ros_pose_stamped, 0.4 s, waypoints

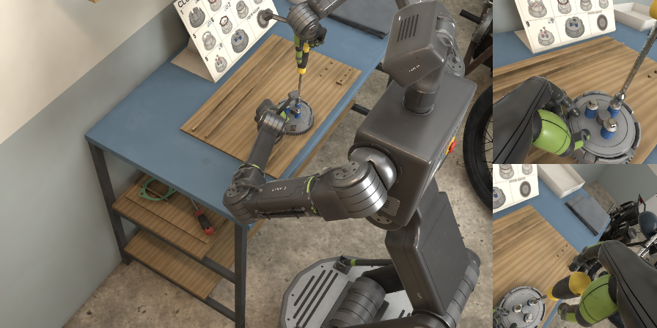R 426 -244 276, 1 0 -100, 21 -98 0, 49, tips 15 15 125, 23 79 126, 6 79 125, -10 39 64, -21 39 59. L 442 -182 57, -21 -61 -76, -94 33 0, 11, tips 18 -28 124, 17 -64 125, 7 -44 73, -10 -41 65, -21 -39 59. Base. Camera -167 980 1434, 34 -53 -78, -84 -55 1
right_pose: {position: {x: 0.4260, y: -0.2437, z: 0.2757}, orientation: {x: 0.994, y: 0.105, z: 0.004, w: 0.001}}
right_gripper: {position: 0.0488}
right_thumb: {thumb_x: 0.0148, thumb_y: 0.0149, thumb_z: 0.1246}
right_index: {index_x: 0.0234, index_y: 0.0788, index_z: 0.1256}
right_middle: {middle_x: 0.0057, middle_y: 0.0786, middle_z: 0.1251}
right_ring: {ring_x: -0.0095, ring_y: 0.0394, ring_z: 0.0641}
right_little: {little_x: -0.0213, little_y: 0.0389, little_z: 0.0587}
left_pose: {position: {x: 0.4417, y: -0.1819, z: 0.0572}, orientation: {x: 0.542, y: -0.766, z: 0.202, w: 0.281}}
left_gripper: {position: 0.0111}
left_thumb: {thumb_x: 0.0183, thumb_y: -0.0277, thumb_z: 0.1243}
left_index: {index_x: 0.0166, index_y: -0.0640, index_z: 0.1248}
left_middle: {middle_x: 0.0066, middle_y: -0.0437, middle_z: 0.0725}
left_ring: {ring_x: -0.0095, ring_y: -0.0408, ring_z: 0.0650}
left_little: {little_x: -0.0213, little_y: -0.0394, little_z: 0.0586}
base: {forward: 0.0000, left: 0.0000, turn_left: 0.000}

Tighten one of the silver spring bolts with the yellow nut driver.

right_pose: {position: {x: 0.4254, y: -0.2438, z: 0.2756}, orientation: {x: 0.852, y: 0.524, z: 0.004, w: 0.003}}
right_gripper: {position: 0.0497}
right_thumb: {thumb_x: 0.0146, thumb_y: 0.0148, thumb_z: 0.1245}
right_index: {index_x: 0.0239, index_y: 0.0792, index_z: 0.1256}
right_middle: {middle_x: 0.0067, middle_y: 0.0786, middle_z: 0.1251}
right_ring: {ring_x: -0.0095, ring_y: 0.0404, ring_z: 0.0660}
right_little: {little_x: -0.0213, little_y: 0.0389, little_z: 0.0590}
left_pose: {position: {x: 0.4404, y: -0.1798, z: 0.0487}, orientation: {x: 0.545, y: -0.764, z: 0.195, w: 0.286}}
left_gripper: {position: 0.0137}
left_thumb: {thumb_x: 0.0156, thumb_y: -0.0271, thumb_z: 0.1244}
left_index: {index_x: 0.0155, index_y: -0.0663, index_z: 0.1255}
left_middle: {middle_x: 0.0066, middle_y: -0.0437, middle_z: 0.0723}
left_ring: {ring_x: -0.0096, ring_y: -0.0408, ring_z: 0.0643}
left_little: {little_x: -0.0213, little_y: -0.0394, little_z: 0.0583}
base: {forward: 0.0002, left: 0.0003, turn_left: 0.000}
